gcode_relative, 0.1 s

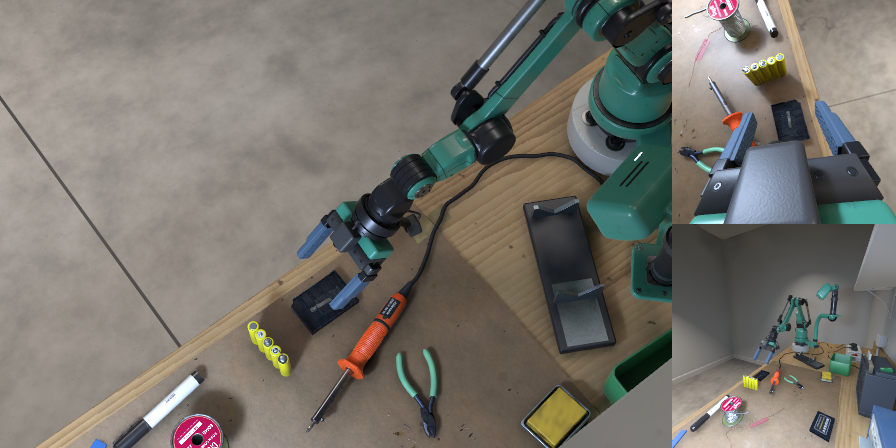R 360 299 89, 54 44 -72, 64 -77 0, 68. Camera 220 814 1341, 10 -42 -90, -99 -14 -4

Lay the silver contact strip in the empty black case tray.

G91 G1 X0.4 Y-0.5 Z1.9 A0.0 B0.0 C0.0 S76.0
